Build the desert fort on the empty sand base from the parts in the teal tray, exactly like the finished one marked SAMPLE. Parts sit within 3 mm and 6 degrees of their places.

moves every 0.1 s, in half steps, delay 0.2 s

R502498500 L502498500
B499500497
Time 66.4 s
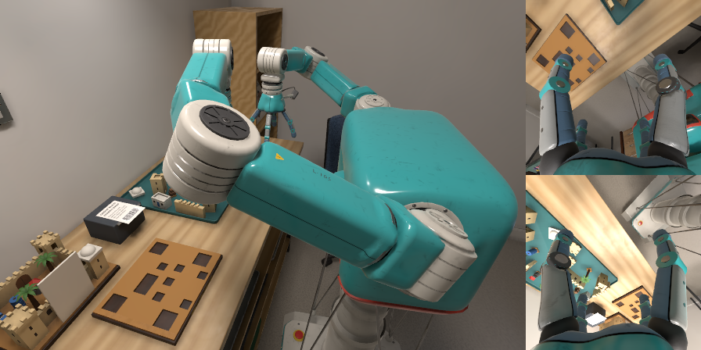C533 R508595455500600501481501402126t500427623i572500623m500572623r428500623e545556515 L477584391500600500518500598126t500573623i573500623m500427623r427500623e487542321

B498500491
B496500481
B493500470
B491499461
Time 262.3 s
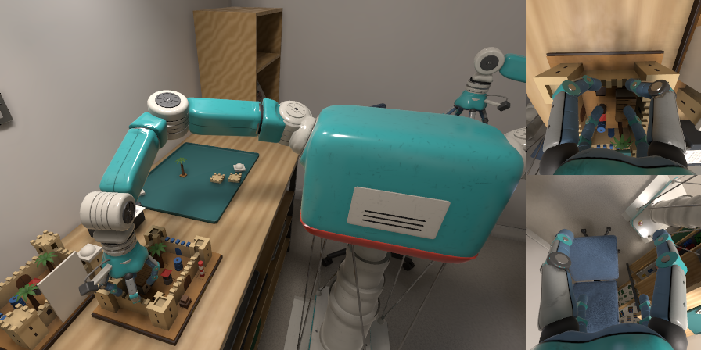C533 R665595464501600500404501526126t500427623i572500623m500572623r428500623e721555423 L433636346497600499411497454049t500531623i531500623m500469623r469500623e444566417

L492462624500514498500
L492470626502514498500
L492474626502514498500
L492480628500516498500
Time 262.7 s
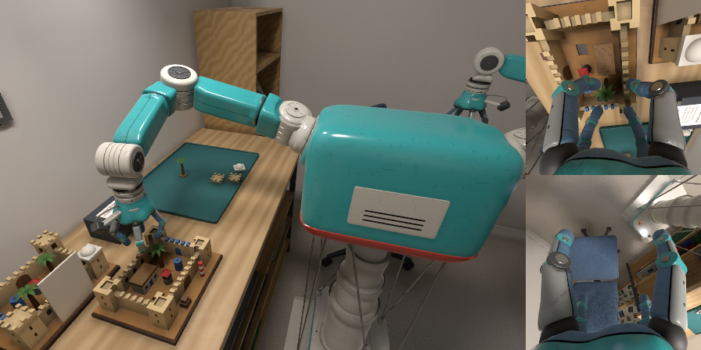C533 R665595464501600500404501526126t500427623i572500623m500572623r428500623e721555423 L431625371497600499407497463050t500532623i532500623m500468623r469500623e446556441

L493484630500516500500
L492486628502514500500
L492490628502514498500
L490494628500514498500e568490576
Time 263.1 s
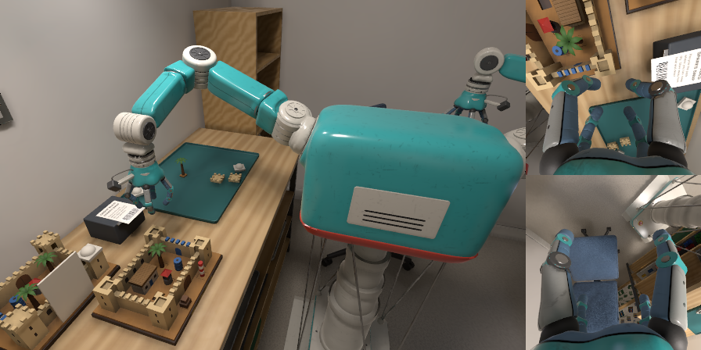C533 R665595464501600500404501526126t500427623i572500623m500572623r428500623e721555423 L428621399498600499404497474050t500532623i532500623m500468623r469500623e457548464

L491498630500514500500
L493500630500514500500
L492502628500516500500
L492506628500516500500
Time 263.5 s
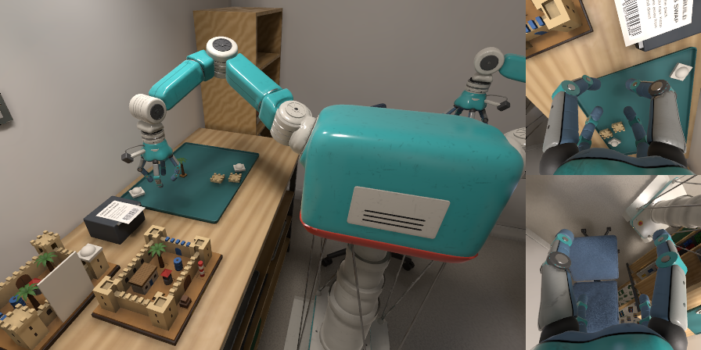C533 R665595464501600500404501526126t500427623i572500623m500572623r428500623e721555423 L426620427498600499401498484050t500532623i532500623m500468623r469500623e472545480

L490510628502514498500
L492516628502514498500
L492522626500514500500
L493532618500514500500
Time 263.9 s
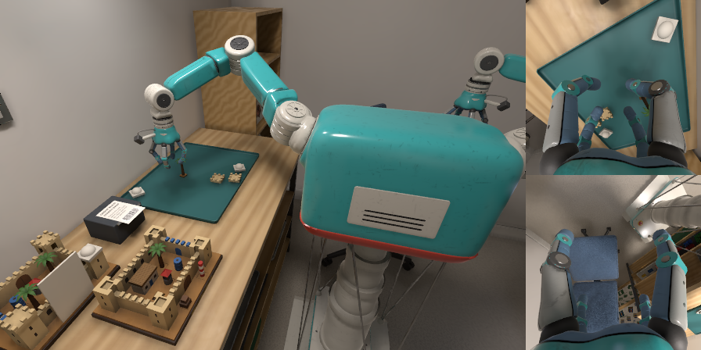C533 R665595465501600500404501526126t500427623i572500623m500572623r428500623e721555423 L424622455498600499400498495050t500532623i532500623m500468623r469500623e484546490

L493540604502512500500
L494544577502508500500
L498540545502506500500
L498528518
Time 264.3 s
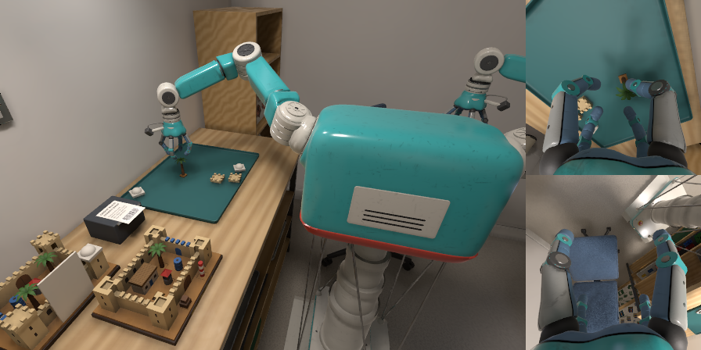C533 R665595465501600500404501526126t500427623i572500623m500572623r428500623e721555423 L422629480499600499400499505050t500532623i532500623m500468623r469500623e490552495

L499510504
hold
hold
L500498498
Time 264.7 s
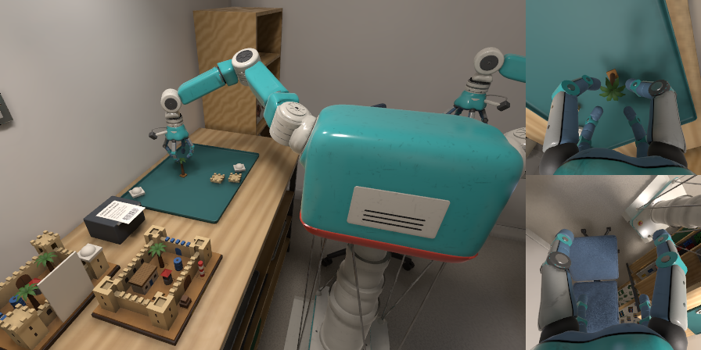C533 R665595465501600500404501526126t500427623i572500623m500572623r428500623e721555423 L422636487499600499400499508050t500532623i532500623m500468623r469500623e489556497

hold
L499498496
hold
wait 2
L500512498
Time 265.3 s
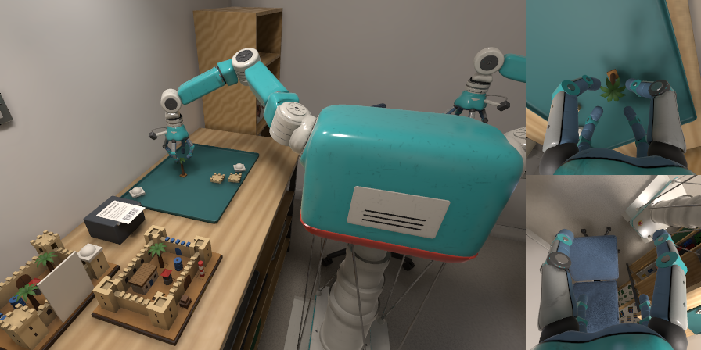C533 R665595464501600500404501526126t500427623i572500623m500572623r428500623e721555423 L422636486499600500400499508050t500532623i532500623m500468623r469500623e489556497

L500526498
L500528498
L500522500t500497500i497500500m500503500r502500500
L500514500t500497499i496500499m500505498r504500499
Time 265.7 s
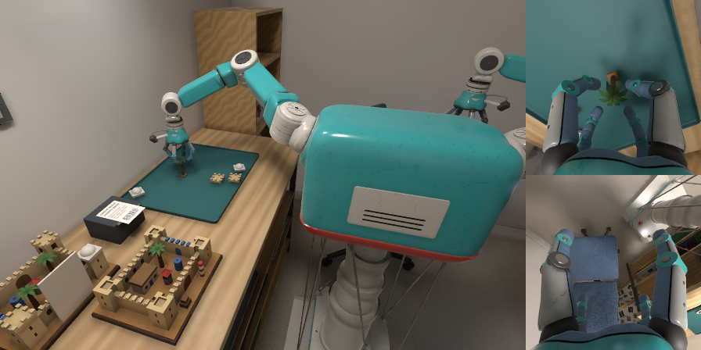C533 R665595465501600500404501526126t500427623i572500623m500572623r428500623e721555423 L422639486499600499400499508050t500532623i532500623m500468623r469500623e488557497

L500508498t500497500i498500500m500503500r502500500
L500506498t500497500i496500500m500504500r504500500
L500506498t500498500i497500500m500503500r503500500
L500506498t500498501i498500501m500502501r502500501
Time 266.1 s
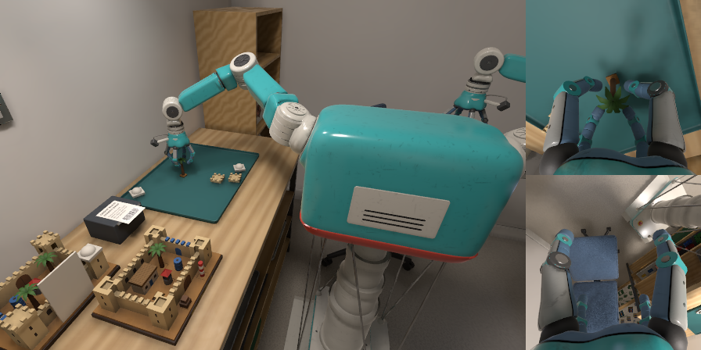C533 R665595465501600500404501526126t500427623i572500623m500572623r428500623e721555423 L422643486499600500400499508043t500529623i529500622m500472623r471500622e488559497

L500506500t500496500i496500500m500504500r504500500
L500506500m500504500
L500506498t500495500i495500500m500505500r505500500
L500508498t500495500i496500500m500505500r504500500
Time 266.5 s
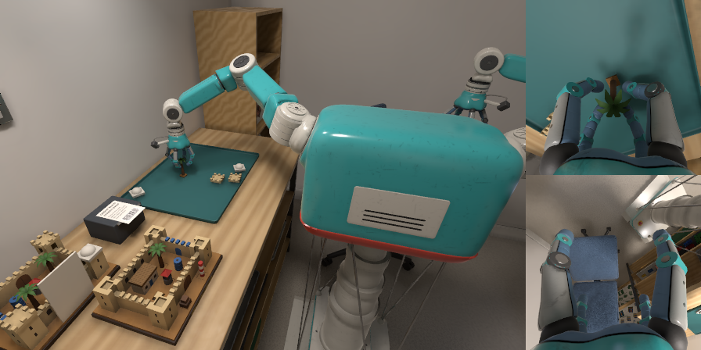C533 R665595464501600500404501526126t500427623i572500623m500572623r428500623e721555423 L422645486499600499400499508037t500525623i526500623m500475623r474500623e487560497

L500510498i496500500m500505500r504500500
L498508498t500495500i496500500m500505500r505500500
Lt500495500i496500500m500505500
L500498500t500495500i496500500m500505500r505500500
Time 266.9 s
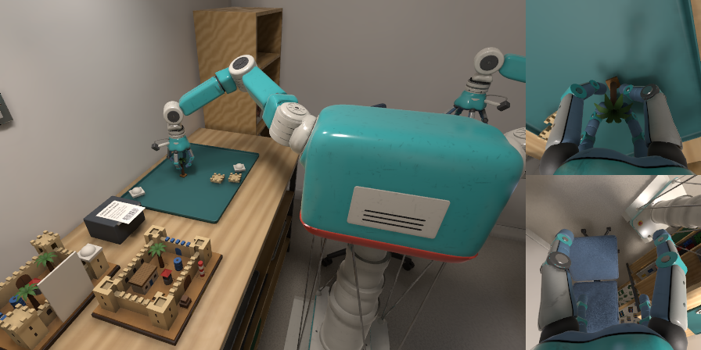C533 R665595465501600500404501526126t500427623i572500623m500572623r428500623e721555423 L422647486499600499400499508026t500520623i521500623m500480623r479500623e487561497

Lt500495500i495500500m500505500r505500500
Lt500495500i495500500m500505500r505500500
Lt500495500i495500500m500505500r505500500
Lt500495500i495500500m500505500r505500500
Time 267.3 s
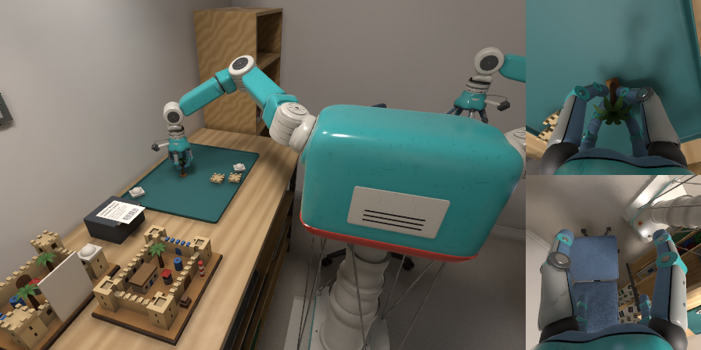C533 R665595465501600500404501526126t500427623i572500623m500572623r428500623e721555423 L422647486499600499400499508015t500514623i517500623m500486623r484500623e487561497

Lt500495500i495500500m500506500r505500500
Lt500495500i495500500m500506500r505500500
L500494498t500500499i495500500m500501499r505500500
L500478498t500501499r506500500
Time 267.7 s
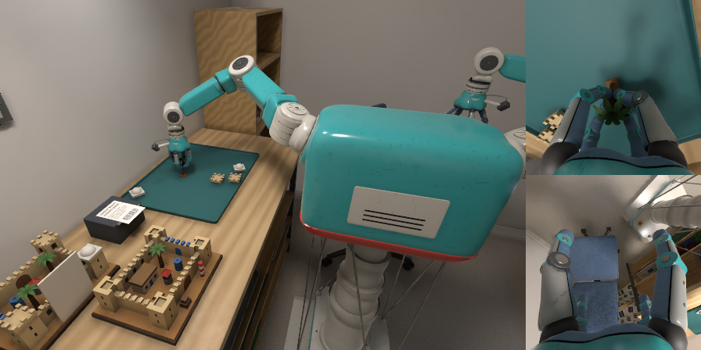C533 R665595464501600500404501526126t500427623i572500623m500572623r428500623e721555423 L422647486499600499400499508006t500509624i511500623m500490624r489500623e487561497

L499458494500498500500t500496498i497500498m500506497r503500498
L501430478500492500500t500492497i492500495m500511495r507500495
L505410457500484500500t500489495i487500492m500516492r512500492
L509410432500476500500t500489494i485500491m500517490r514500491
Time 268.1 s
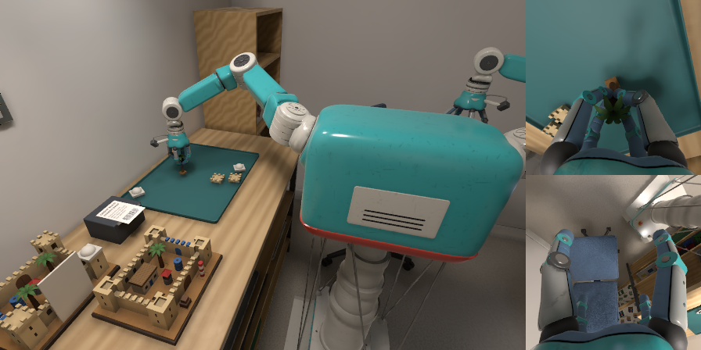C533 R665595465501600500404501526126t500427623i572500623m500572623r428500623e721555423 L422641485499600500400499506005t500509623i510500624m500490624r491500624e488559497

L511424412500470500500i486500492m500517491
L511438400500464498500r513500492
L510450394498462498500r513500493
L512460392498460500500
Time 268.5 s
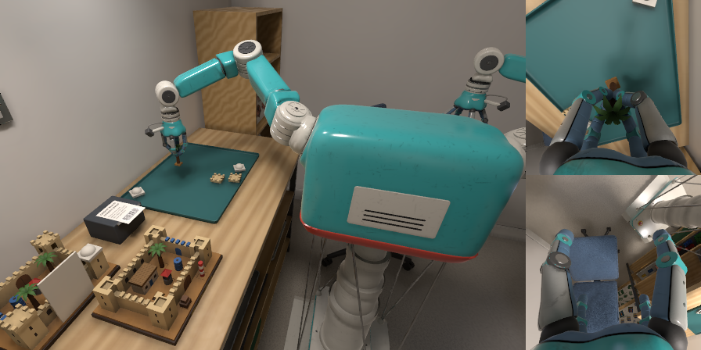C533 R665595465501600500404501526126t500427623i572500623m500572623r428500623e721555423 L424624470498600500401498487003t500508623i509500623m500491624r492500623e490549495

L512468390500460500500
L512474388500460498500
L512478388500460498500
L514482387500458500500
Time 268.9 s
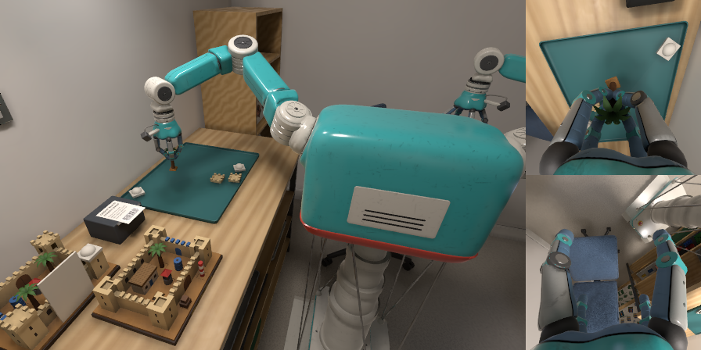C533 R665595465501600500404501526126t500427623i572500623m500572623r428500623e721555423 L427616447499600499409499459003t500508623i509500623m500491624r492500623e485545490

L514486387498458500500t500489494i487500493m500518490r512500493
L513492385498460500500
L513496385500460500500
L513498385500458500500
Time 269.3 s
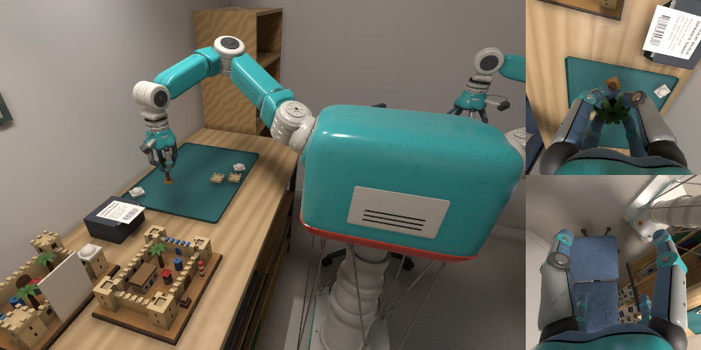C533 R665595464501600500404501526126t500427623i572500623m500572623r428500623e721555423 L431612423499600499426499433003t500508623i509500623m500491624r492500623e474545482

L511502386498458498500
L512506388498460500500
L514510387500460500500
L514516387500460500500
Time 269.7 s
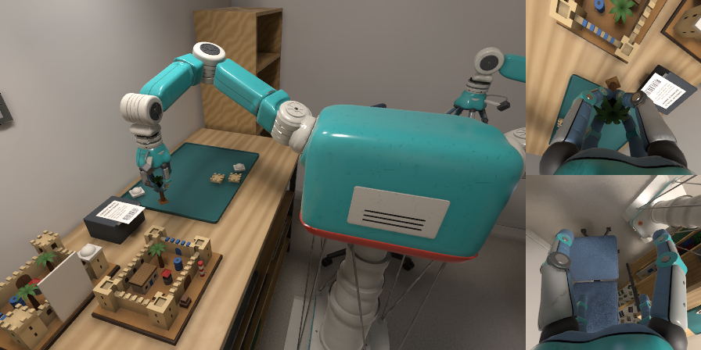C533 R665595464501600500404501526126t500427623i572500623m500572623r428500623e721555423 L434613399500600498450499414003t500508623i509500623m500491624r492500623e460547469

L514520387498460500500
L512528390498460500500
L512534394498460500500t500488494m500518489r511500494
L513546397498462500500
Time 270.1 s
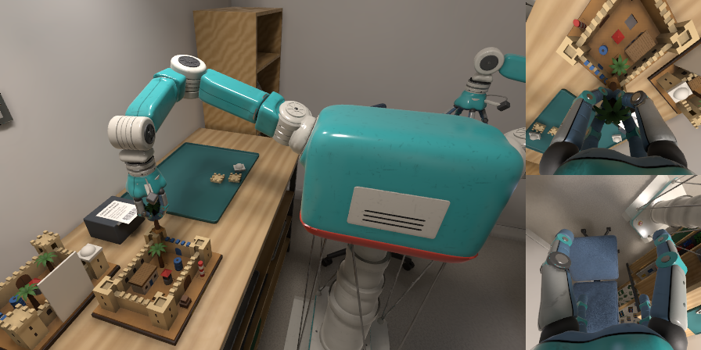C533 R665595464501600500404501526126t500427623i572500623m500572623r428500623e721555423 L437617375500600498477498403003t500508623i509500623m500491624r492500623e449553449

L512558404498464500500
L509574426500472502500
L506580451500482502500t500488493i488500493m500519488
L503568477
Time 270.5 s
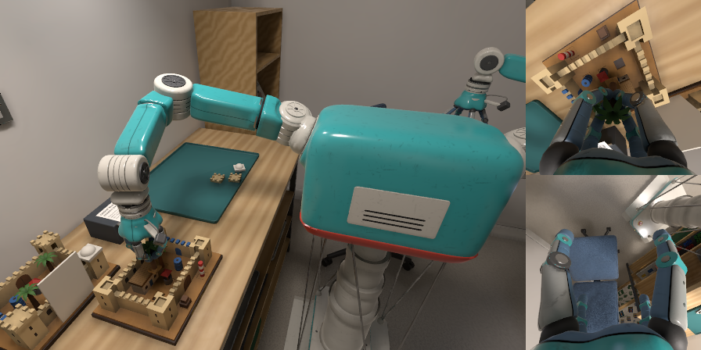C533 R665595464501600500404501526126t500427623i572500623m500572623r428500623e721555423 L440628353501600498505498400003t500508624i509500623m500491624r492500623e444560428

L501546494498498500500
L500522500
hold
hold
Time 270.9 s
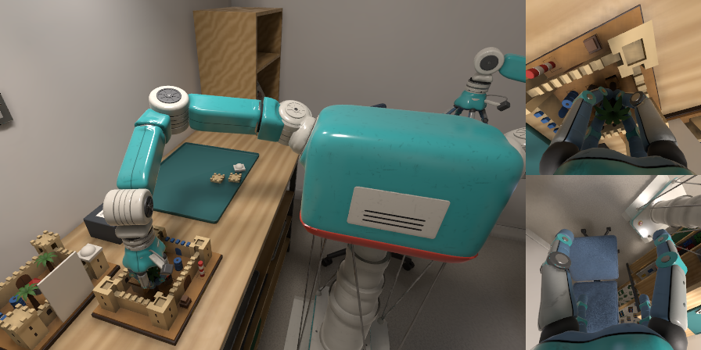C533 R665595464501600500404501526126t500427623i572500623m500572623r428500623e721555423 L441641349501600498510498401003t500508624i509500623m500491624r492500623e443566419

hold
Li489499494r510499495
hold
L500498502
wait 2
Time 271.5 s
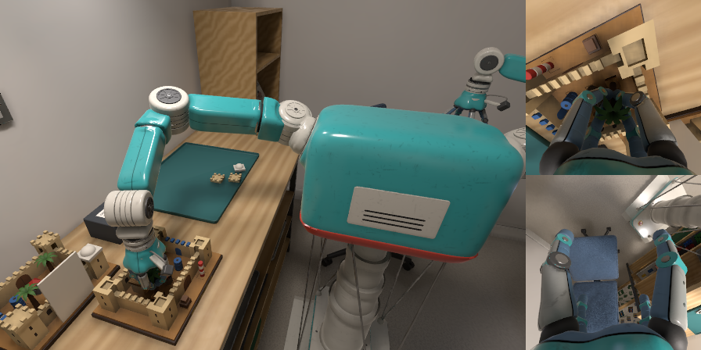C533 R665595464501600500404501526126t500427623i572500623m500572623r428500623e721555423 L441641349501600498510498401003t500508624i509500623m500491624r492500623e443566419

hold
L500502500502500502500t500487492i489499494m499520487r510499494
L500506500502502504500
L502512498
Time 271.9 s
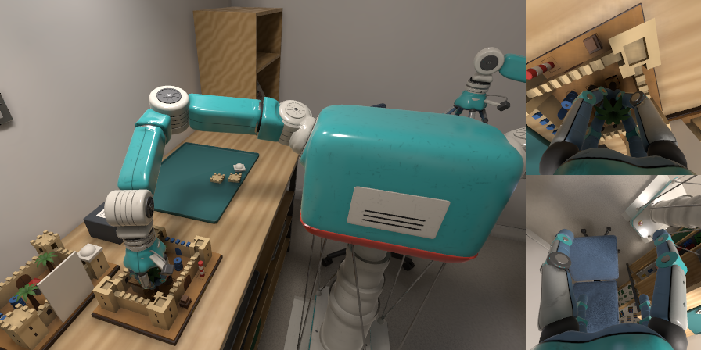C533 R665595464501600500404501526126t500427623i572500623m500572623r428500623e721555423 L441641349500600498510498401003t500508624i509500623m500491624r492500624e443566420

L502516500
L500512500
hold
hold
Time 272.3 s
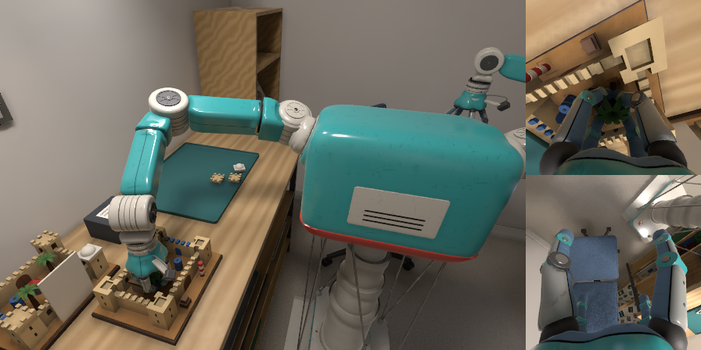C533 R665595464501600500404501526126t500427623i572500623m500572623r428500623e721555423 L441644349499600499509499400003t500508624i509500623m500492624r492500623e443567418

Lt500490494i492499496m499515491r507499496
Lt500497498i497500499m500505497r503500499
Lt500501500i501500500m500499500r499500500
Lt500502500i502500500m500498500r498500500
Lt500503500i503500500m500497500r497500500
Lt500504500i504500500m500496500r496500500
L500500500t500510499i509500499m500490499r491500499
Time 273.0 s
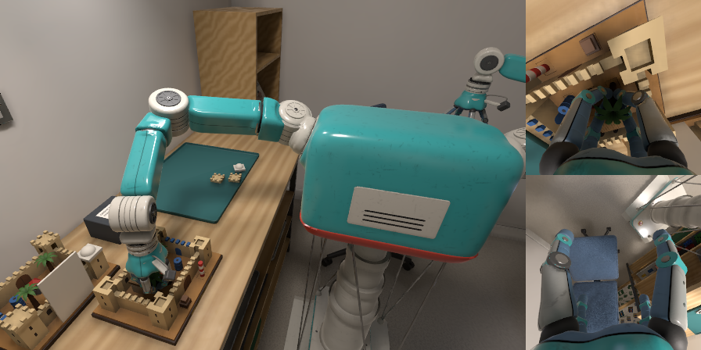C533 R665595464501600500404501526126t500427623i572500623m500572623r428500623e721555423 L441644349499600499509499400007t500510624i511500624m500489624r490500624e443567418

Lt500508499i507500499m500492499
Li505500500r494500500
Lt500501500m500498500
Lt500502500i503500500m500497500r496500500
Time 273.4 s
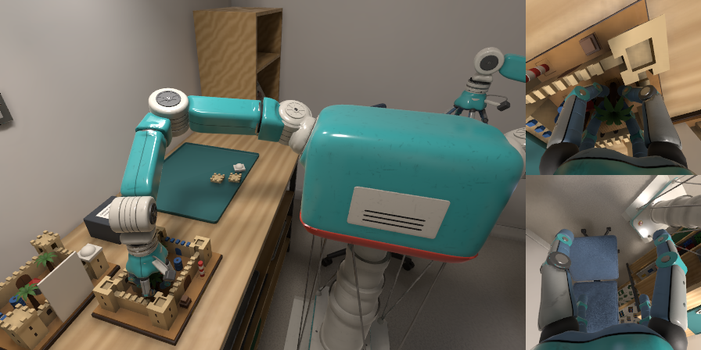C533 R665595464501600500404501526126t500427623i572500623m500572623r428500623e721555423 L441645349499600499509499400023t500518623i518500623m500482623r483500622e443567418

L500490500r497500500
L500484500t500504500i504500500m500496500r495500500
L500484498t500504500i504500500
L500488498t500505500i504500500m500496500r496500500
L498490500i504500500m500496500r496500500
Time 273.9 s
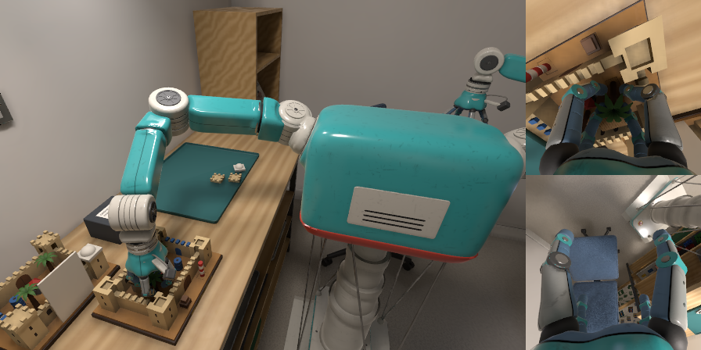C533 R665595464501600500404501526126t500427623i572500623m500572623r428500623e721555423 L441643349499600499509499400029t500521623i521500623m500479623r479500623e443567419

L498490500t500504500i504500500m500495500r496500500
L500492500i504500500r496500500
L500492500t500504500i504500500m500496500r496500500
L500492500m500497500
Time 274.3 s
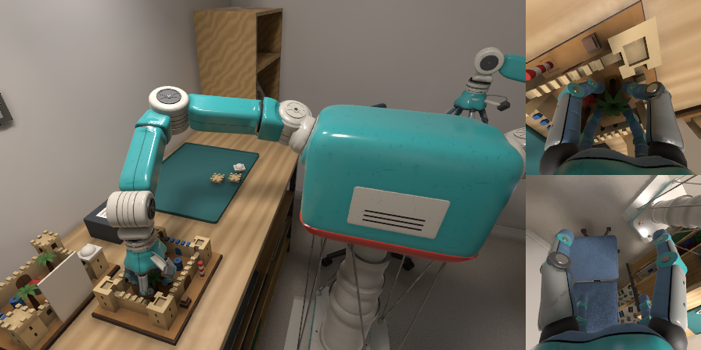C533 R665595464501600500404501526126t500427623i572500623m500572623r428500623e721555423 L441641349499600499509499400038t500526623i525500623m500474623r474500623e443566419

L502492498t500504500i504500500m500496500r496500500
L502494498
L500492498t500504500i505500500m500495500r495500500
L500478500t500505500i505500500m500495500r495500500
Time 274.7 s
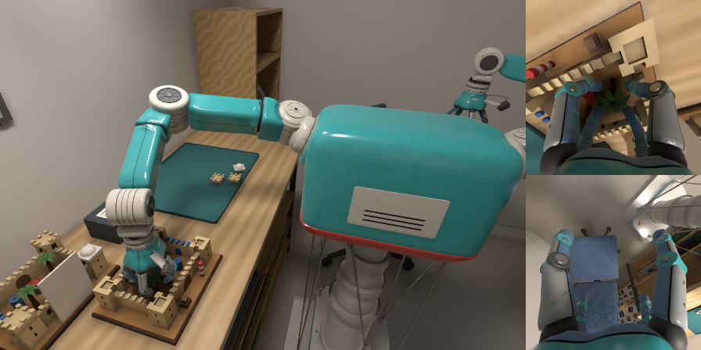C533 R665595464501600500404501526126t500427623i572500623m500572623r428500623e721555423 L441640349499600499509499400046t500530623i529500623m500470623r470500623e443565419

L501464506
L502460528500504500500
L501462558500506500500
L504468590500508500500
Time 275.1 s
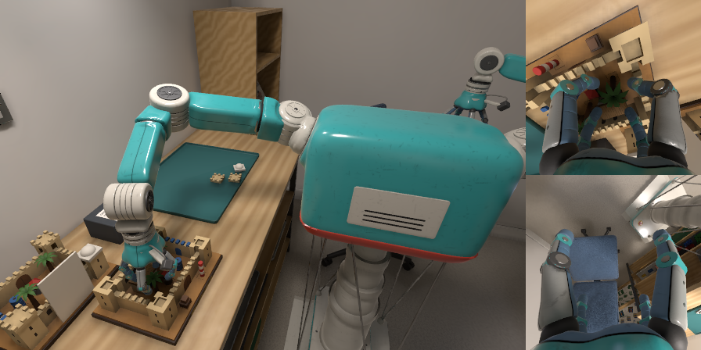C533 R665595464501600500404501526126t500427623i572500623m500572623r428500623e721555423 L441636350499600498509499400056t500535623i534500623m500465623r465500623e444564421

L504476612500508500500
L506482624502510500500
L506486626502510498500
L508490626500510498500
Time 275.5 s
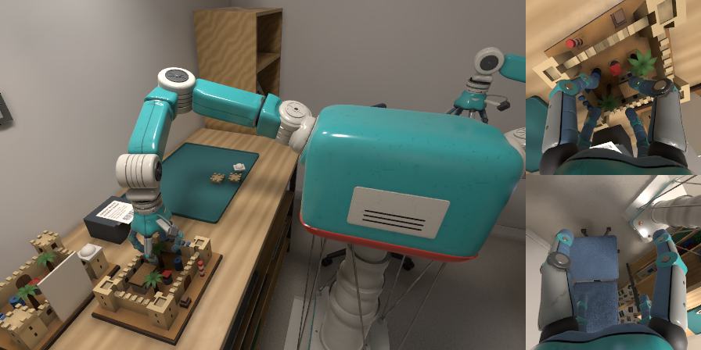C533 R665595464501600500404501526126t500427623i572500623m500572623r428500623e721555423 L441630367498600498504498400058t500536623i535500623m500465623r464500623e445557438

L508492626500510498500
L508494626502510500500
L510496626502508500500e577476593
L512498625500508498500
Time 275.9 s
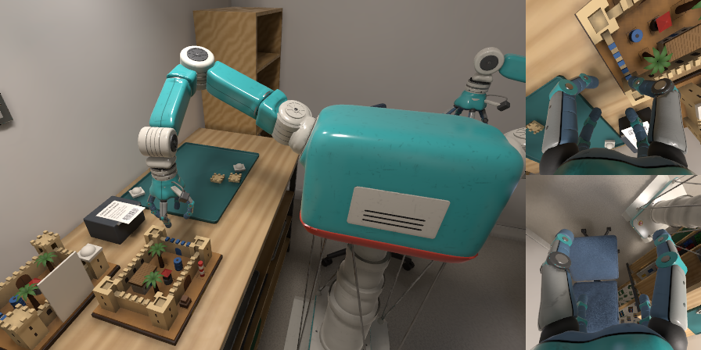C533 R665595464501600500404501526126t500427623i572500623m500572623r428500623e721555423 L443628395499600498497498400058t500536623i535500623m500464623r464500623e456548462

L514498625500510498500
L516498623502510500500
L520500622502508500500
L522504622500508500500
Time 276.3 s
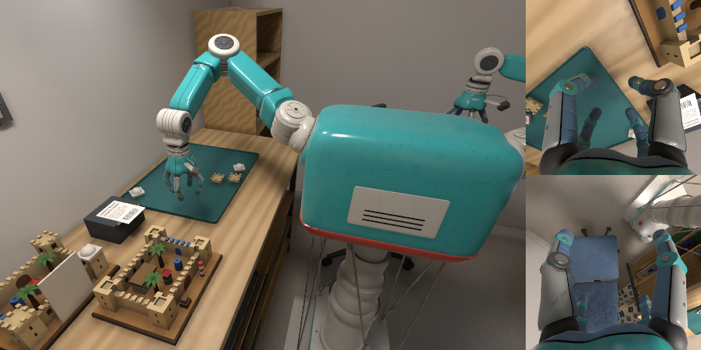C533 R665595465501600500404501526126t500427623i572500623m500572623r428500623e721555423 L445628422499600498490498401058t500536623i535500623m500464623r464500623e474543481

L526506624500510500500
L528508621502510498500
L530510619502508498500
L528514609502508500500
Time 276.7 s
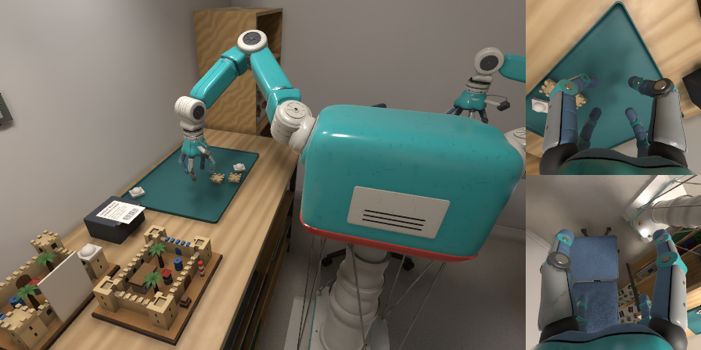C533 R665595465501600500404501526126t500427623i572500623m500572623r428500623e721555423 L449629449499600498483498401058t500536623i535500623m500464623r464500623e497542494

L526518595502508500500
L521520566500506500500
L511520537
L504512514502502500500
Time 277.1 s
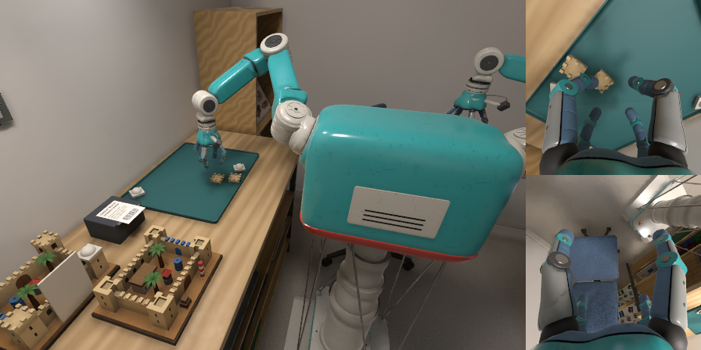C533 R665595465501600500404501526126t500427623i572500623m500572623r428500623e721555423 L455632473499600499477499403058t500536623i535500623m500464623r464500623e514545499

L500504502
hold
hold
hold
